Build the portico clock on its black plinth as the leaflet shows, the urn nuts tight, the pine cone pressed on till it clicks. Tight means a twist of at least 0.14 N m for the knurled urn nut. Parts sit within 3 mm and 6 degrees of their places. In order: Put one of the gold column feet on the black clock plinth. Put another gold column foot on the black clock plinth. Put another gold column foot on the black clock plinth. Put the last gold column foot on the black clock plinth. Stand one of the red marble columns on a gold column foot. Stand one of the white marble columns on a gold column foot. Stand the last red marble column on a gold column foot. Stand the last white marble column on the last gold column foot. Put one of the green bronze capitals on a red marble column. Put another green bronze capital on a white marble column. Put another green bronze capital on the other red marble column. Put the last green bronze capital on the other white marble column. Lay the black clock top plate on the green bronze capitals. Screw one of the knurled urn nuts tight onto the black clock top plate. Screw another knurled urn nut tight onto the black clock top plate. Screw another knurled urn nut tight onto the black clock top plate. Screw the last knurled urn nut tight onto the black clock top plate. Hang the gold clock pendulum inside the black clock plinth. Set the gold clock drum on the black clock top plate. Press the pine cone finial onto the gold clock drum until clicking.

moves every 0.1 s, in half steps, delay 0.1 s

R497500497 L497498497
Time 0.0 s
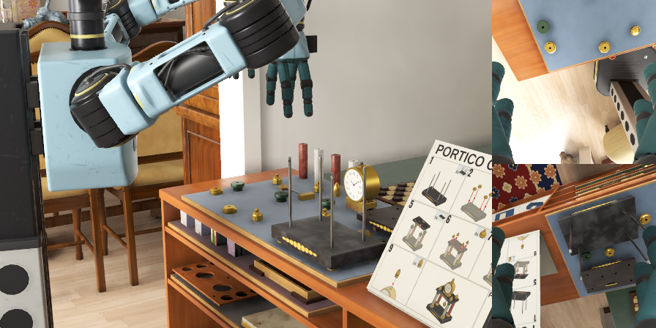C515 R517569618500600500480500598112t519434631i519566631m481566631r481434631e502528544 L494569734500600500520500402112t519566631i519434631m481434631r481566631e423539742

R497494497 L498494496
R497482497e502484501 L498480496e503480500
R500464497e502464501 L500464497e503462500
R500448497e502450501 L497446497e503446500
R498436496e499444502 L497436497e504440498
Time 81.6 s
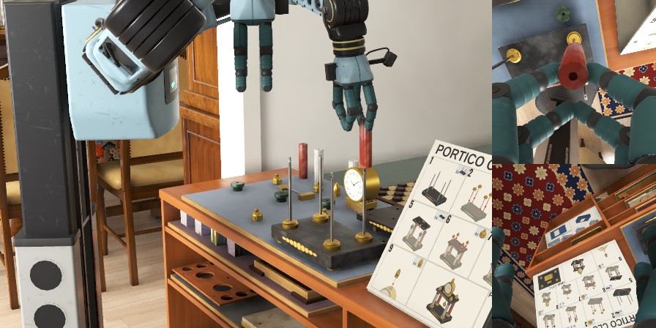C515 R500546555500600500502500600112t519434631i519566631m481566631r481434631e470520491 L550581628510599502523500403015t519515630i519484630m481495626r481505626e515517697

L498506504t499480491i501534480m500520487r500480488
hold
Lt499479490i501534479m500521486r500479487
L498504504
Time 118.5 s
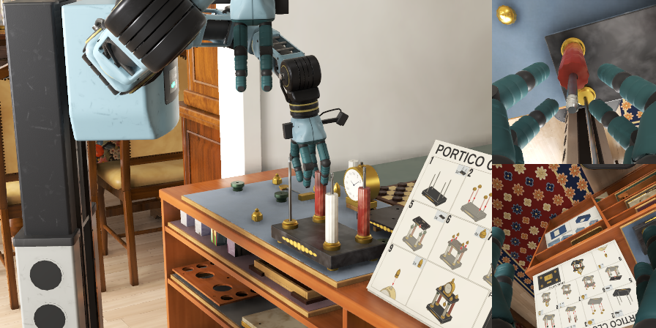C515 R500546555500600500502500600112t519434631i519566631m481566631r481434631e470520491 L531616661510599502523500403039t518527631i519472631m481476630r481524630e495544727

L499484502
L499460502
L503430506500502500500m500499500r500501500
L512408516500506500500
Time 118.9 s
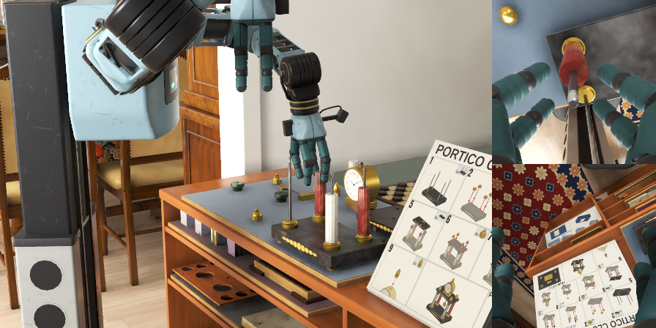C515 R501546555500600500502500600112t519434631i519566631m481566631r481434631e470520491 L532612661510599502523500403038t518527631i519473631m481474631r481526631e494542728

L526400532500510500500
L539406550500512500500
L552424569500514500500
L558446586502514501500
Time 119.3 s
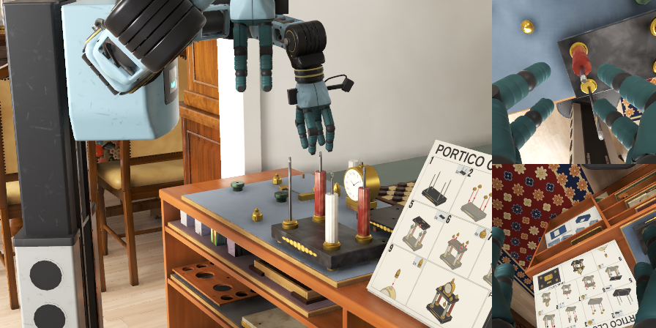C515 R500546555500600500502500600112t519434631i519566631m481566631r481434631e470520491 L537595667510599501517499401038t518527631i519473631m481473631r481527631e490537732

L559468598502516501500e468488517
L557488606502516501500
L550506609501516498500
L544520612501516498500
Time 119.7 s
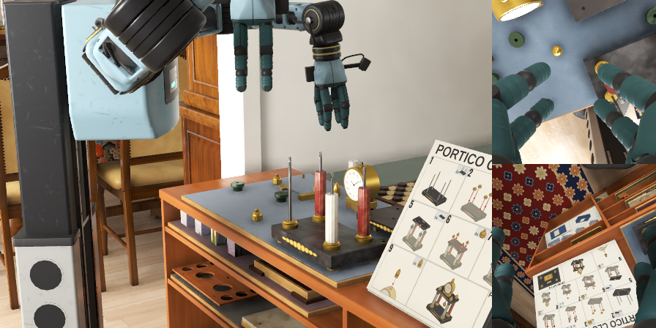C515 R501546555500600500502500600112t519434631i519566631m481566631r481434631e470520491 L547590684509600500507499400038t518527631i519473631m481473631r481527631e484536735

L538532614501516498500
L533540611501516498500
L527550610501516498500
L522556607503514499500
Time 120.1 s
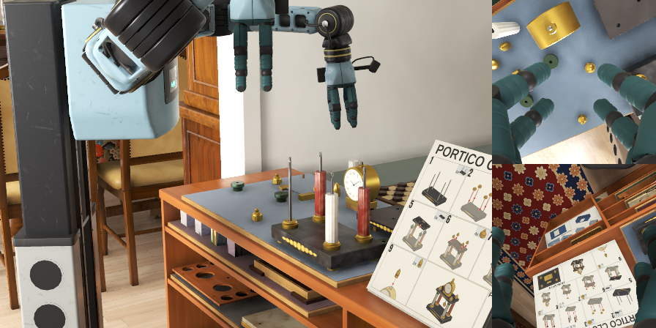C515 R500546555500600500502500600112t519434631i519566631m481566631r481434631e470520491 L555596704509600498497499400038t518527631i519473631m481473631r481527631e479538737

L515562603503514499500
L511564597504512497500
L505564587502510496500
L501562573501508498500
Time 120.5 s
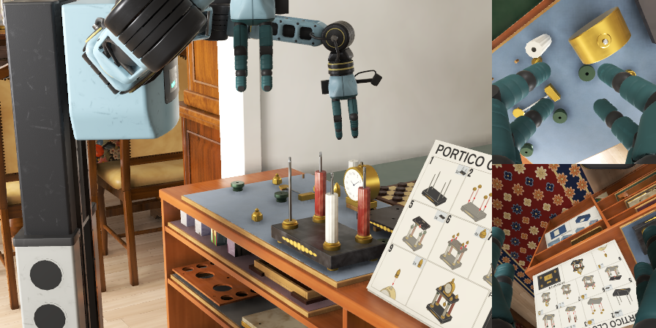C515 R501546555500600500502500600112t519434631i519566631m481566631r481434631e470520491 L558607722509600498489499401038t518527631i519473631m481473631r481527631e478540737

L498558554501508498500
L499554536
L498540520
L498522508
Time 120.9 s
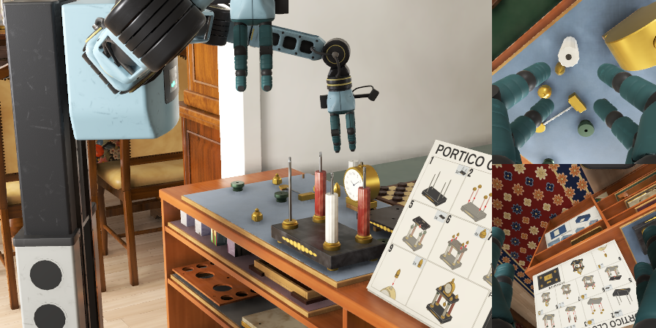C515 R500546555500600500502500600112t519434631i519566631m481566631r481434631e470520491 L558617732510600498485499401038t518527631i519473631m481473631r481527631e479542737

hold
hold
hold
hold
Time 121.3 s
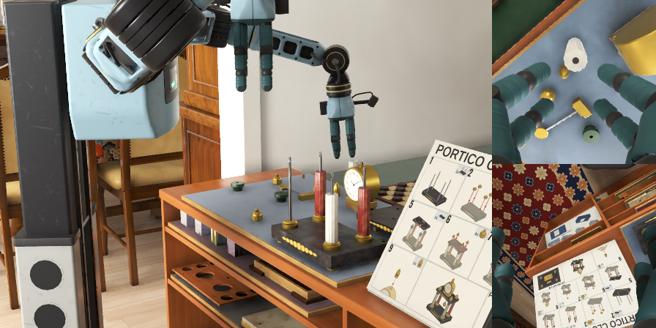C515 R501546555500600500502500600112t519434631i519566631m481566631r481434631e470520491 L558619732510599498485500401038t518527631i519473631m481473631r481527631e479542737

hold
hold
L497498496
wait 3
L499514497
L499528497
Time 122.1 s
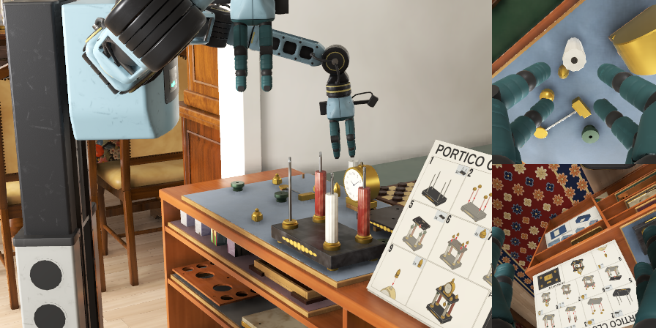C515 R500546555500600500502500600112t519434631i519566631m481566631r481434631e470520491 L558619732510599498485500401038t518527631i519473631m481473631r481527631e479542737

L499536497500498500500e515504494
L501534498
L501528498
L499522497
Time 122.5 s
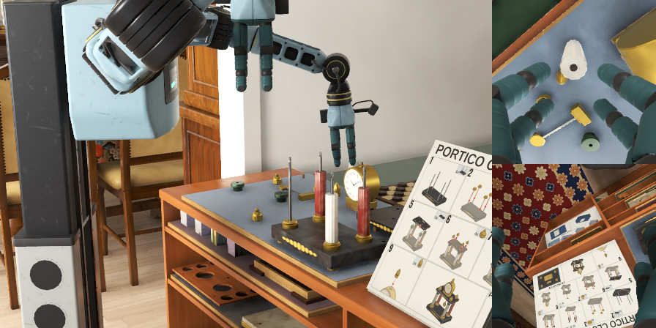C515 R501546555500600500502500600112t519434631i519566631m481566631r481434631e470520491 L558625731510599498485499401038t518527631i519473631m481473631r481527631e481543736

L498512499
hold
hold
hold
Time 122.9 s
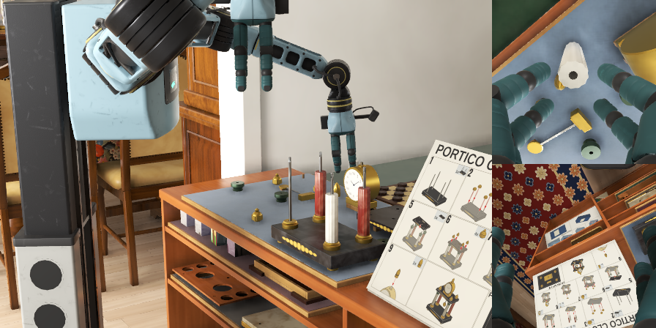C515 R500546555500600500502500600112t519434631i519566631m481566631r481434631e470520491 L559627731510599498485500401038t518527631i519473631m481473631r481527631e482544735

Lt500489500i500511500m500511500r500489500
hold
Lt500489500i500512500m500511500r500489500
Lt500493498i500512496m500512496r500488496
Lt501482492i500529485m500528486r500472486
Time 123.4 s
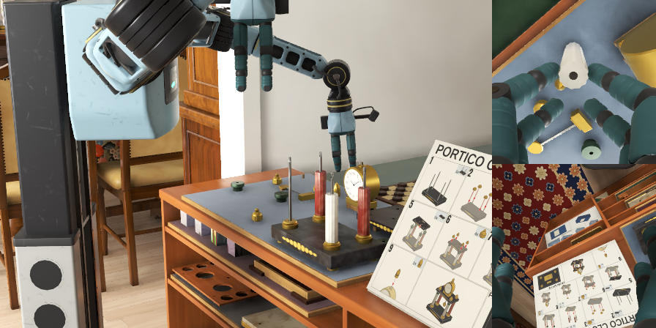C515 R500546555500600500502500600112t519434631i519566631m481566631r481434631e470520491 L559627731510599498486500401019t518517631i519482631m481485630r481515630e482544735

Lt501472484i500542471m500538473r500462473
Lt500474485i500539474m500529479r500471479
Lt500474486i500539475m500526482r500474482
L496482498t500476488i500538476m500524484r500476484
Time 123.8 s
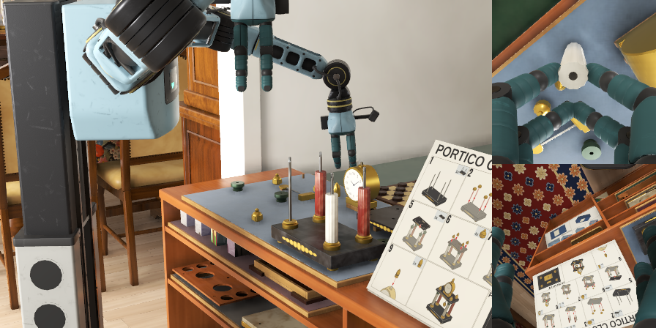C515 R501546555500600500502500600112t519434631i519566631m481566631r481434631e470520491 L559628732510599498486500401015t518515629i519483630m481495626r481505626e482544735

L496460498i500538477
L493432492500496500500i500537477
L488408480500490500500t500477489i500537478m500523485r500477485
L479394464500486500500
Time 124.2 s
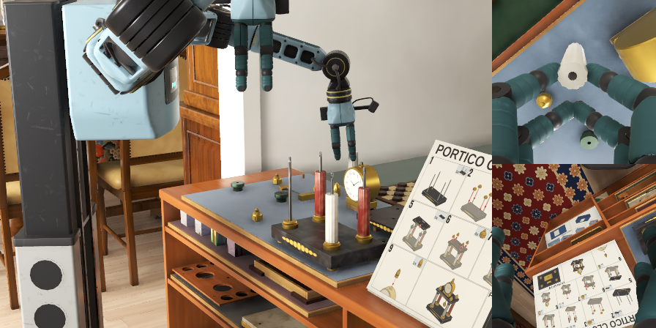C515 R501546555500600500502500600112t519434631i519566631m481566631r481434631e470520491 L558618730510599499488500401016t519515629i519483630m481495626r481505626e479541737

L469392444500480500500t500478490i500536479m500522486r500478486
L458400427500478500500i500535479
L451412414499476502500t500479490i500535480r500479487
L447424405499474502500i500534480m500521487
